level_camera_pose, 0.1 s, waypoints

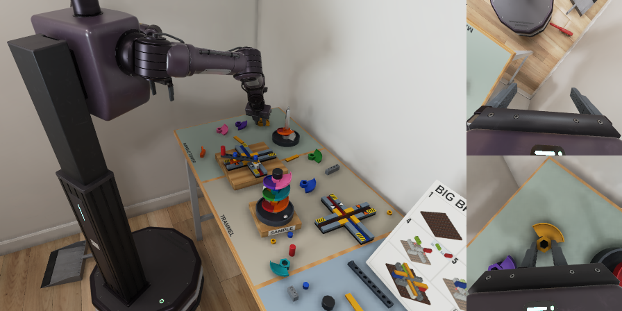R 117 779 1325, 17 91 39, 92 -1 -38, 27. L -353 665 1405, 0 100 0, -81 0 58, 110. Base. Camera 797, -1 59 81, 100 2 0
R529695581517591539592499462027 L412666601500600500419500558110 B500500500

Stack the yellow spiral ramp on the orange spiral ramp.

R529695581516591539593500462023
